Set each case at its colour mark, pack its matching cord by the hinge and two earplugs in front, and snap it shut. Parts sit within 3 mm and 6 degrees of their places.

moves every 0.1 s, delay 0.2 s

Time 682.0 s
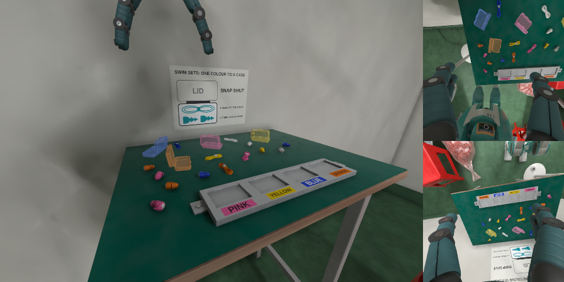C518 R557471308500600500404500470126t500425646i512574647m488574647e618426267 L481481329500600500596500528126t500575645i512426647m488426647e433420271 E483518

hold
R500501500 L500501500
Re500495499 L500502500e500498500
R500501501e499488497 Le501495500
Re498481495 L500501500e502492499
R500503500e498478494 Le503491500
Re496473492 Le505489498
Re494469491 Le506490498
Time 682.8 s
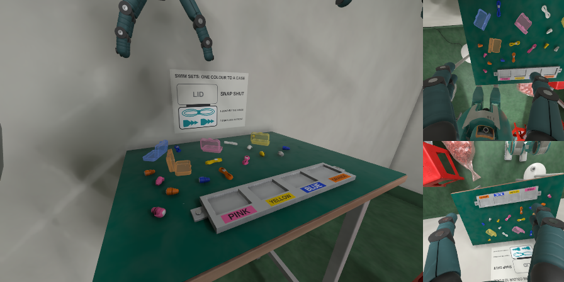C518 R557475308500600500404500471126t500425646i512574647m488574647e618425265 L481485329500600501596500528126t500575645i512426647m488426647e433422271 E483518

R500501500e492468491 Le507491497
R500500499e491468491 Le508491496
R501500499e490471492 L500502500e508494496
Re491476493 L500499500e507495495
R500500500e493483495 Le506497496
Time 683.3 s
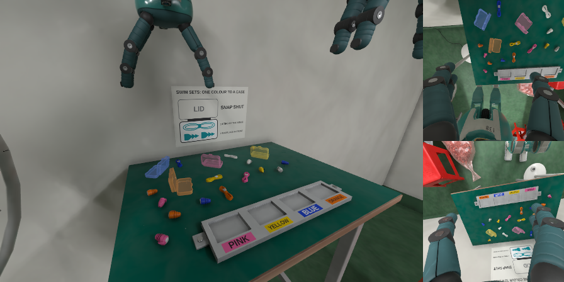C518 R557488306500600500404500471126t500425646i512574647m488574647e614422259 L481498327500600500596500528126t500575645i512426647m488426647e437429268 E483518

R500499500e496491497 L500499500
L500500500
hold
hold
hold
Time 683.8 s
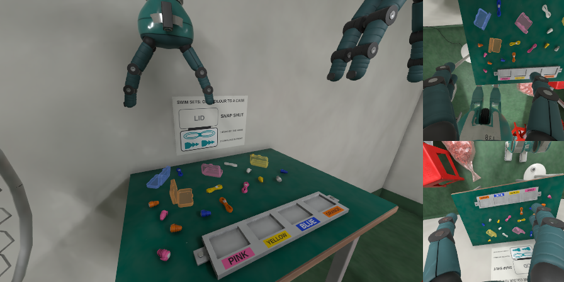C518 R557494306500600500404500471126t500425646i512574647m488574647e611420257 L482505327500600500596500528126t500575645i512426647m488426647e440435266 E483518

hold
B500499500
B500496500
B500490500
B500482500
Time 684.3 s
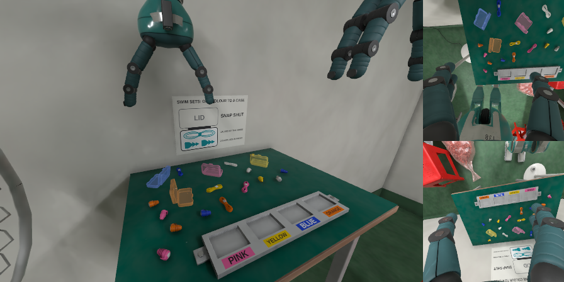C518 R557494306500600500404500471126t500425646i512574647m488574647e611420257 L482505327500600500596500528126t500575645i512426647m488426647e440434266 E483518

B500476500
B500471500
B500468500
B500466500
R500500500 B500466499
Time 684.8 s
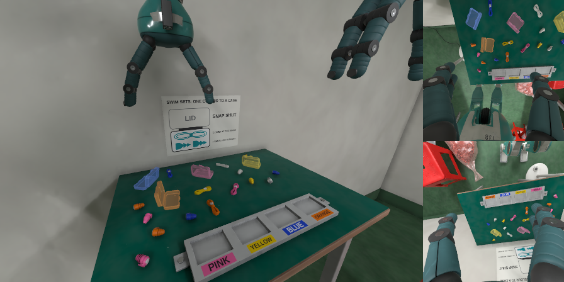C518 R557494306500600500404500471126t500425646i512574647m488574647e611420257 L482504327500600500596500528126t500575645i512426647m488426647e439434266 E483518

B500467499
B500468500
B500471500
B500476500
B500482500
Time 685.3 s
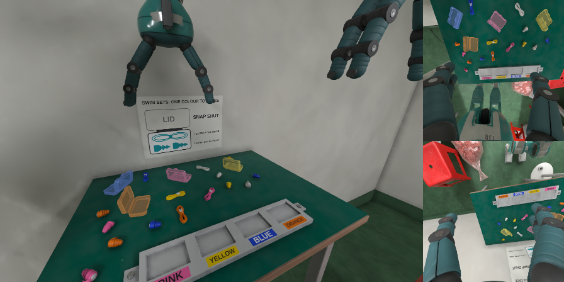C518 R557494306499600500404500471126t500425646i512574647m488574647e611420257 L482504327500600500596500528126t500575645i512426647m488426647e439434266 E483518

B500489500
hold
hold
hold
hold
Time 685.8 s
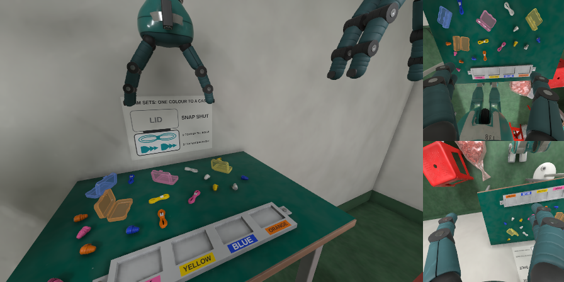C519 R557494306499600500404499471126t500425646i512574647m488574647e611420256 L482504327500600500596500528126t500575645i512426647m488426647e439434265 E483518

hold
hold
R499500499
R498501497499499501500
R496503495497499503500e501500499
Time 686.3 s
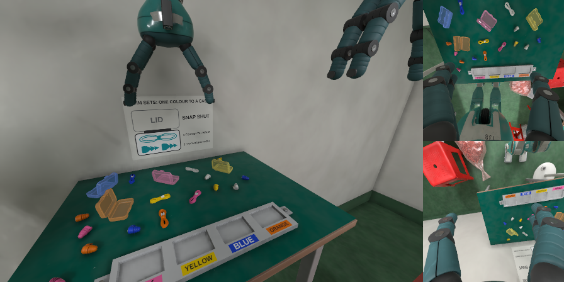C518 R557494306499600500404500471126t500425646i512574647m488574647e611420257 L482504327500600500596500528126t500575645i512426647m488426647e439434266 E483518

R495504492496498505500e502500498
R493505490495497507500e503501498
R490506487494497509500e505502497
R488507485493497511500e504502497
R486505484493497513500e505502496
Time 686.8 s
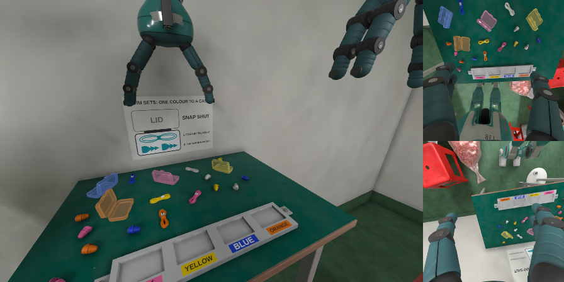C518 R555496303493600495406491468126t500425646i512574647m488574647e612421256 L482504327500600501596500528126t500575645i512426647m488426647e439434265 E483518

R483504483492497515500e506502496
R481502482492498517500e506503496
R480501483493499519500e507504496
R478498485494500521500e508504495
R477496487494502522500e507504495
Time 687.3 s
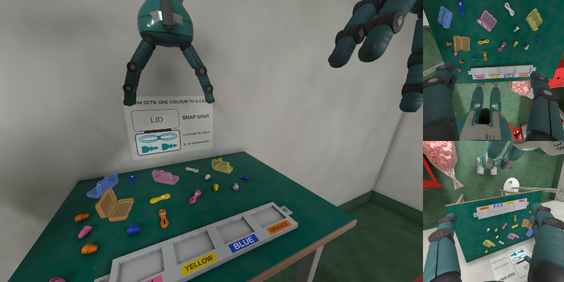C518 R546498293469593480413464466126t500425646i512574647m488574647e614422254 L482504327500600500596500528126t500575645i512426647m488426647e439434266 E483518

R477495491495504523500e507505496
R478492496497506523500e509506495
R480489501498509523500e510506494
R483491506498513522500e509507495
R487492513500516521500e509507495
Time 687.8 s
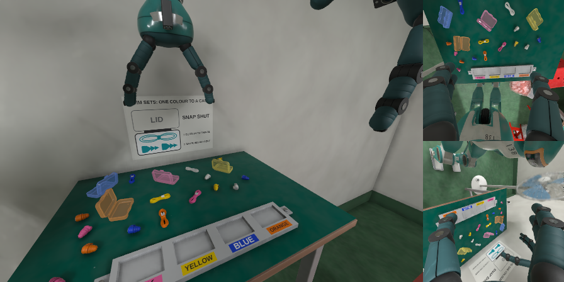C519 R533495288433571476434429475126t500425646i512574647m488574647e618424252 L482504327500600500596500528126t500575645i512426647m488426647e439434265 E483518

R492492523503519518500e510508494
R501494536507523514500e511508492
R513499549512528507500e511509490
R526501558516530500500e511508487
R537503558517529493500e510508487
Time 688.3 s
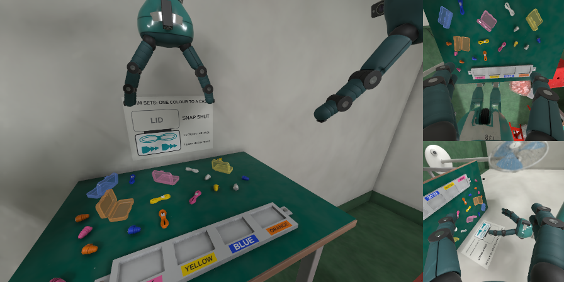C518 R527490296410545499456411488126t500425646i512574647m488574647e624428249 L482504327500600500596500528126t500575645i512426647m488426647e439434266 E483518

R545507553514528488500e510508488
R550510544511526485500e510509489
R553515534506523483500
R553521524501521482500e509512492
R552524515498519481500e511515492
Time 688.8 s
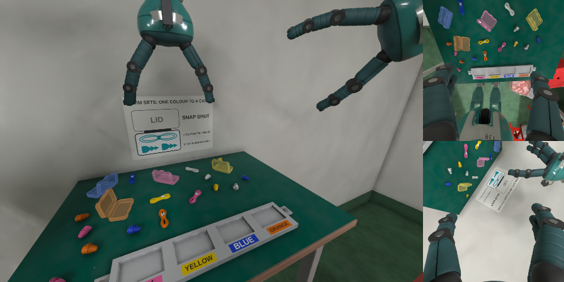C518 R548493328432545558440420492126t500425646i512574647m488574647e629432242 L482504327500600501596500528126t500575645i512426647m488426647e439434265 E483518

R548528504493515481500e509514494
R544529494490511481500e507511495
R539531486486508482500e507512497
R533530480484505484500e506511498
R527530474483502485500e505511499
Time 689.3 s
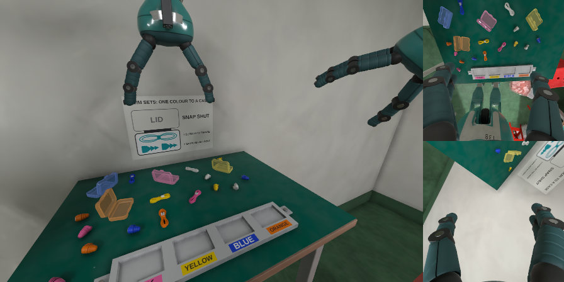C518 R576507334471567568418445519126t500425646i512574647m488574647e633438239 L482504327500600500596500528126t500575645i512426647m488426647e439434266 E483518

R521527470482499487500e504511500
R516523469481497489500e504510501
R513520468481496491500e503509502
R510517469482495492500e503509502
R507513470483494494500e503508502
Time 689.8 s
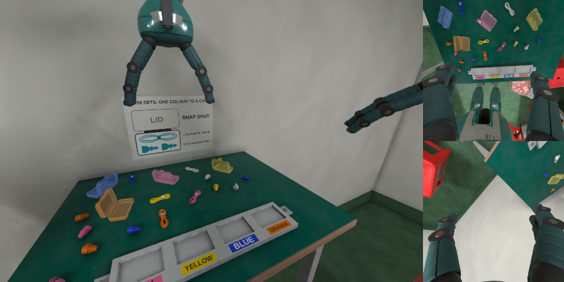C518 R589522321491588547409473532126t500425646i512574647m488574647e636444238 L482504327500600500596500528126t500575645i512426647m488426647e439434266 E483518

R505510472484493495500e502507503
R504507475486494496500e502505502
R502507478488494497500e501505503
R501504482490495499500e501504501
R501503485491495499500e501503501
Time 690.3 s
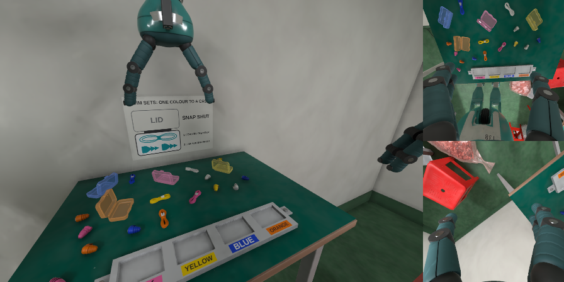C518 R594530303499599514403495525126t500425646i512574647m488574647e637448239 L482504327500600500596500528126t500575645i512426647m488426647e439434266 E483518

R501501489494496499500
R500501493496498500500
R500500497
R500500499
hold
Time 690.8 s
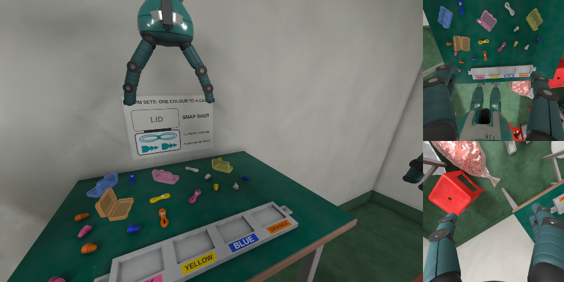C518 R594531295500600501402500518126t500425646i512574647m488574647e638449239 L482504327500600500596500528126t500575645i512426647m488426647e439434266 E483518

hold
Rt500508500i500492500m500492500 L494498487
Rt500512500i500488500m500488500 L488495473
Rt500511500i500489500m500489500 L484492464
Rt500509499i500490499m500490499 L483492461
Rt500507500i500489500m500489500 L482491458
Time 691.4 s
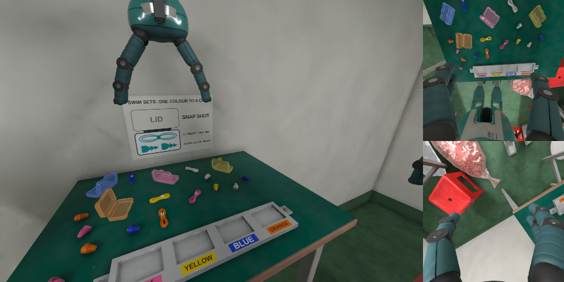C519 R594531295500600500402500518122t500430646i512569647m488569647e637449239 L480503323500600500596500528126t500575645i512426647m488426647e434430262 E483518

Rt500506500i500489500m500489500 L480491453e469477469
Rt500506500i500488500m500488500 L478490448499500500500e470476464
R500500500500500499500t500507500i500489500m500489500 L477489445e467481462
Rt500507500i500489500m500489500 L476489444e466486460
Rt500508500i500488500m500488500e500502500 L476489446e467489457
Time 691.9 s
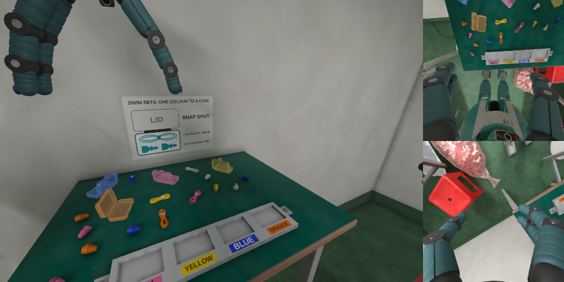C519 R594532295500600500402500518088t500444646i512549647m488549647e638449239 L469498297500600501596499528126t500575645i512426647m488426647e417417247 E483518

Rt500509500i500488500m500488500 L478489448499500500500e470493457
Rt500509500i500488500m500488500 L479493450e472499460
Rt500509500i500488500m500488500 L481488456e474500459
Rt500511500i500488500m500488500 L482492459
Rt500512500i500494500m500494500 L484493464e476512470
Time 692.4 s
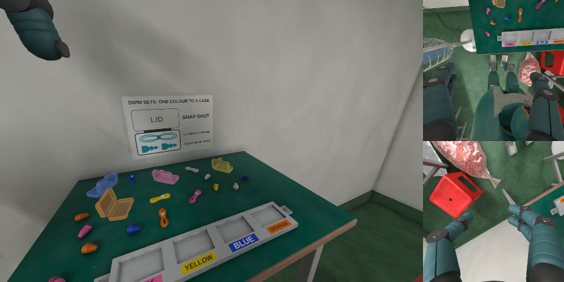C519 R594531295500600500402500518059t500456646i512532647m488532647e638449239 L456492269501600501596499529126t500575645i512426647m488426647e400412224 E483518

Rt500512500i500496500m500496500 L487494470e479514475
Rt500512500i500498500m500498500 L492496482
Rt500507498i500493498m500493498
Rt500503500i500499500m500499500
Rt500502500
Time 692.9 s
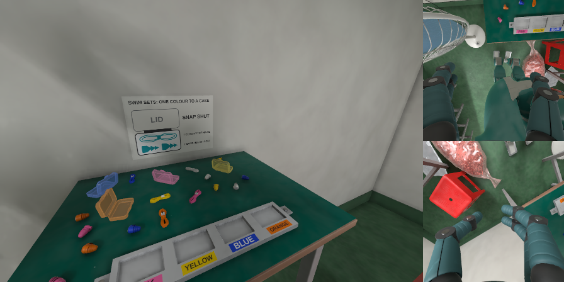C518 R594532295501600500402501518031t500473646i512522647m488522647e638449240 L448489252500600501596499529126t500575645i512426647m488426647e388417209 E483518

B500501501
Ri500501500m500501500 B499502507
B498504519
B497507534
B495510547
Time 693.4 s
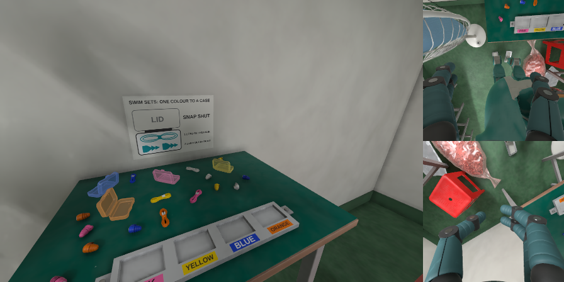C519 R594531295500600500402500518025t500478646i512520647m488520647e638449239 L448489252500600500596500529126t500575645i512426647m488426647e388417208 E483518

B494513557
B493514566
B492515572
B491516575
B491516575
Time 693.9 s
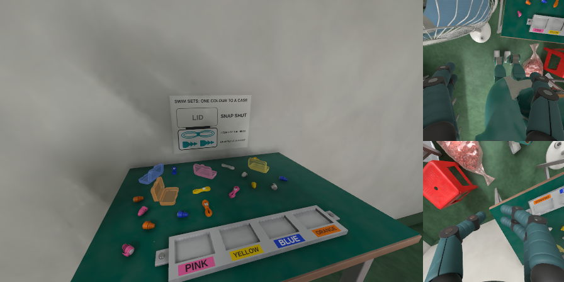C518 R594531295500600500402500518025t500478646i512520647m488520647e638449239 L448489252500600500596500529126t500575645i512426647m488426647e388417208 E483518

B492515572
B493514567
B494513559
B495511549
B496508537
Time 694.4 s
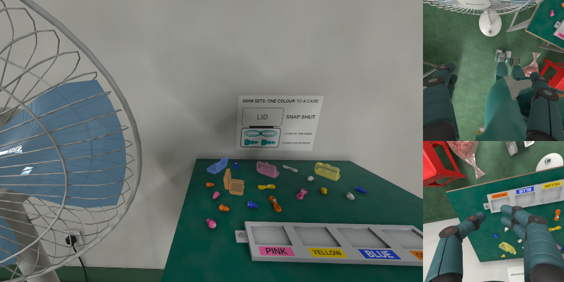C518 R594531295501600500402501518025t500478646i512520647m488520647e638449239 L448489252500600500596500529126t500575645i512426647m488426647e388417208 E483518

B497505523
L501500500
hold
hold
hold
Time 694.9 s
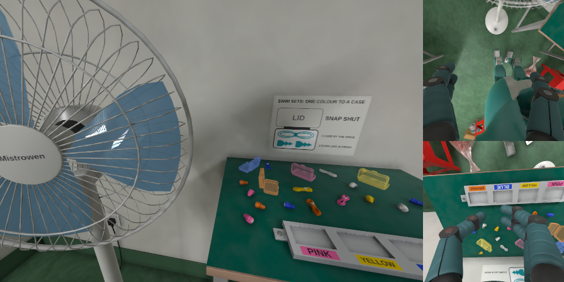C518 R594531295501600500402501518025t500478646i512520647m488520647e638449240 L448489252500600500596500529126t500575645i512426647m488426647e388417209 E483518

hold
hold
hold
hold
E491504
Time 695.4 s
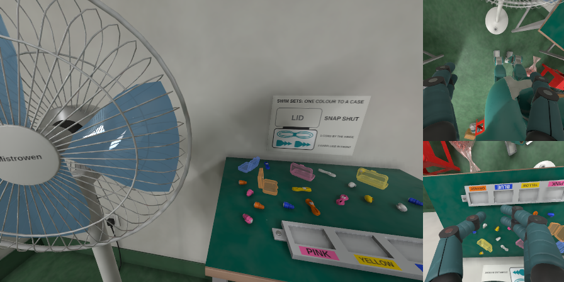C518 R594531295500600500402500518025t500478646i512520647m488520647e638449239 L448489252500600500596500529126t500575645i512426647m488426647e388417208 E483518

E468514
E437528
E412539
E405543
E420536
E450522
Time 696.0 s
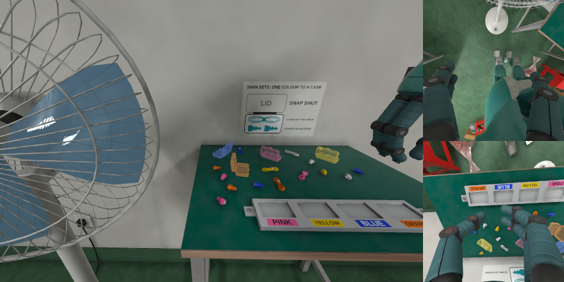C524 R578529313500600500400500497025t500478646i512520647m488520647e632447268 L444487240500600500588500548126t500575645i512426647m488426647e395415186 E471524

hold
hold
hold
hold
hold
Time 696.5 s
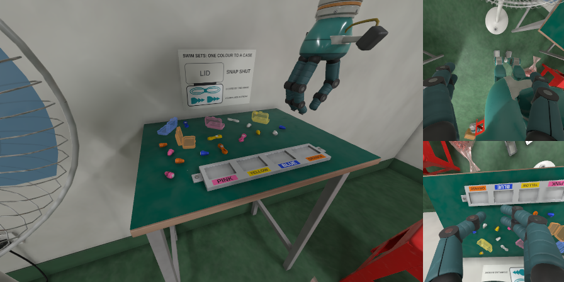C531 R551527332500600500405500470025t500478646i512520647m488520647e616444304 L443484225500600500571500570126t500575645i512426647m488426647e410412159 E455531

hold
R500493501
R499487506500498500500
R497490521500491500500
R494498538500485500500
R493508551499480500500
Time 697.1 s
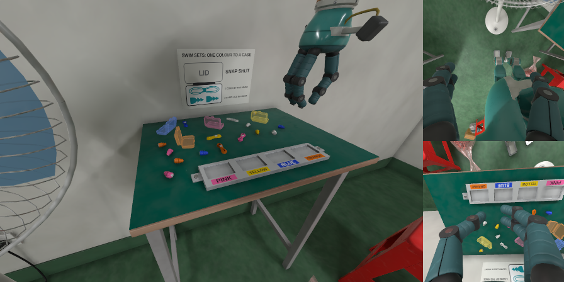C531 R551523334500600500406500467025t500478646i512520647m488520647e616444304 L443484225500600500571500571126t500575645i512426647m488426647e411412158 E455531

R492516558500477500500
R492520560500477500500
R492522559500477500500
R492525558501477500500
R493528554501478500500
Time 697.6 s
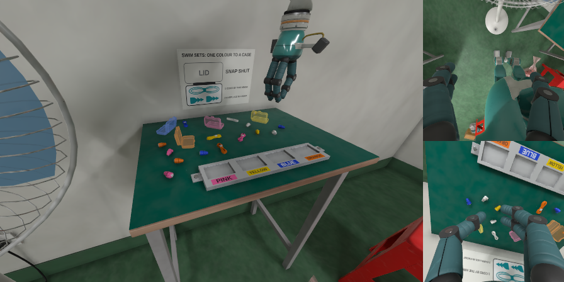C531 R547528360500600499423499437025t500478646i512520647m488520647e603445317 L443484225500600500571500571126t500575645i512426647m488426647e411412158 E455531

R495529541501483499500e465513522
R497527526501489500500
R498516513501495500500
hold
hold
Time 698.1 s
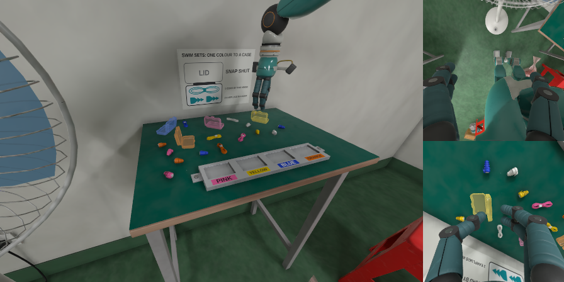C531 R544543385500600499449499414025t500478646i512520647m488520647e585452331 L443484225500600500571500571126t500575645i512426647m488426647e411412158 E455531

hold
R501507501500502500500
R501515503500503500500
R501520502
R500519501
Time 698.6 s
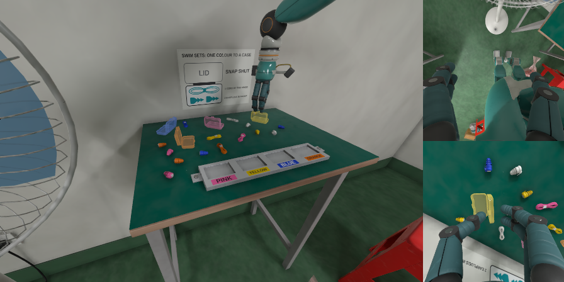C531 R544545385500600500448500415025t500478646i512520647m488520647e583454332 L443484225500600500571500571126t500575645i512426647m488426647e411412158 E455531

R500515500
R500510500
hold
R500501500
hold
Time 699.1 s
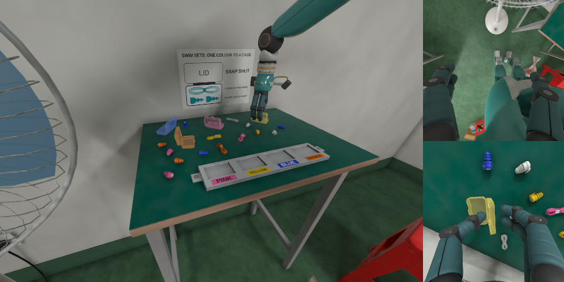C531 R544554386500600500447500415025t500478646i512520647m488520647e580458333 L443484225500600500571500571126t500575645i512426647m488426647e411412158 E455531

hold
Rt500504500i500496500m500496500
Rt500505500i500495500m500495500
Rt500505500i500495500m500495500
Rt500505500i500495500m500495500
Rt500505500i500495500m500495500
Rt500505500i500495500m500495500
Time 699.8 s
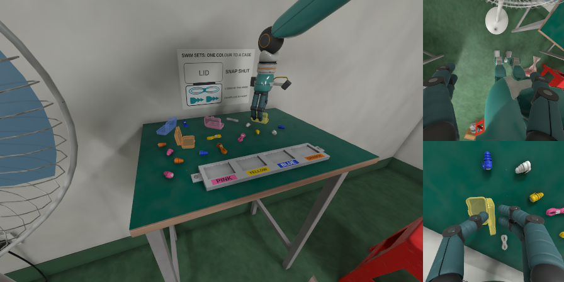C531 R544554386500600500447500415017t500482646i512516647m488516647e580458333 L443484225500600500571500571126t500575645i512426647m488426647e411412158 E455531

Rt500505500i500495500m500495500
Rt500505500i500495500m500495500
Rt500505500i500495500m500495500
Rt500503500i500497500m500497500
Rt500503499i500497499m500498499
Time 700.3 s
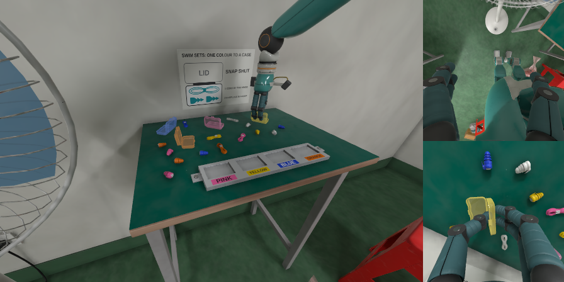C531 R544554386500600500447500415001t500491646i512509647m488509647e580458333 L443484225500600500571500571126t500575645i512426647m488426647e411412158 E455531

Rt500506496i500495497m500495497
Rt500508496i500494497m500494497
hold
Rt500508497i500494498m500494498
hold
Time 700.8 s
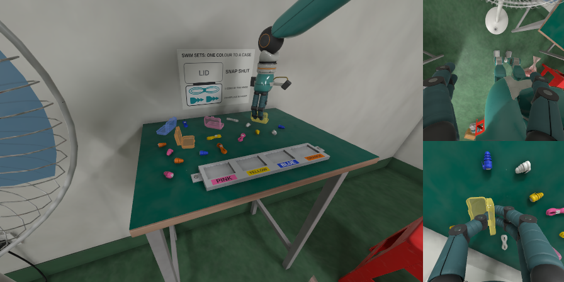C531 R544554386500600500447500415000t500492645i512507646m488507646e580458333 L443484225500600500571500571126t500575645i512426647m488426647e411412158 E455531

hold
R500493500500501500500
R499485498501503500500
R495478489501513501500
R491477479500524501500
R487479471500534500500
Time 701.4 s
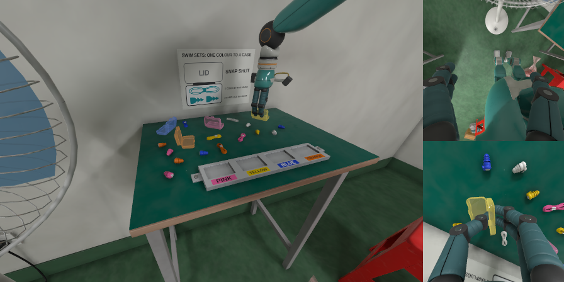C531 R543549385500600501443501418000t500492645i512507647m488507647e582456332 L443484225500600500571500571126t500575645i512426647m488426647e411412158 E455531

R485483466500540500500
R484487463500544500500
R484491462500545501500e508490494
R484493462500545501500
R484492463500545501500
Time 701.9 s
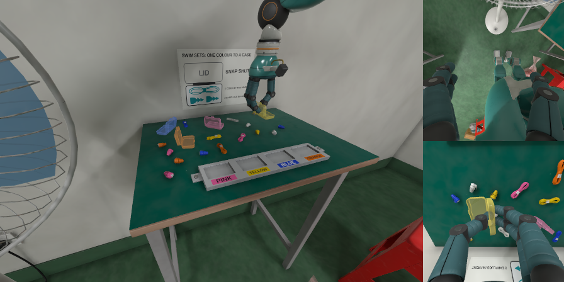C531 R536540368500600501404500472000t500492645i512507647m488507647e589450328 L443484225500600500571500571126t500575645i512426647m488426647e411412158 E455531

R484495462499545500500
R483493462499545501500
R483494462499546501500
R484497462500546501500
R484504462500545500500
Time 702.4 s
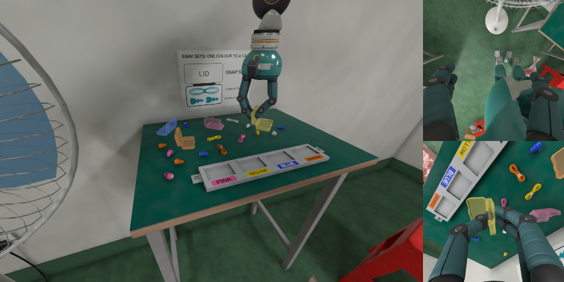C531 R527537347499600500414499552000t500492645i512507647m488507647e592448326 L443485225500600500571500571126t500575645i512426647m488426647e411412158 E455531

R485510465499542501500e486500508
R489520476499529501500
R495525489500514501500
R499517497500505500500
hold
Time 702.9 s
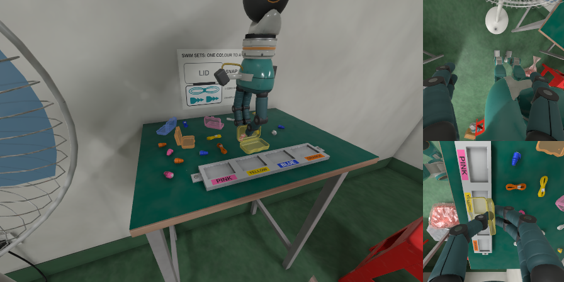C531 R521541331499600500463500593000t500492645i512507647m488507647e586447329 L443484225500600500571500571126t500575645i512426647m488426647e411412159 E455531

hold
R500500500
R500502500
R500508501
R500514502499500500500
R500514501
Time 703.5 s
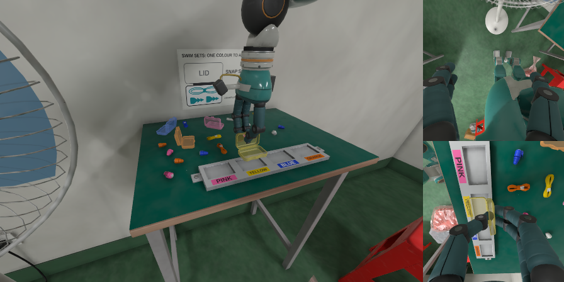C531 R520545330499600500468500595000t500492645i512507647m488507647e584449330 L443484225500600500571500571126t500575645i512426647m488426647e411412158 E455531

R500511500
R500508500
R500505500
hold
hold
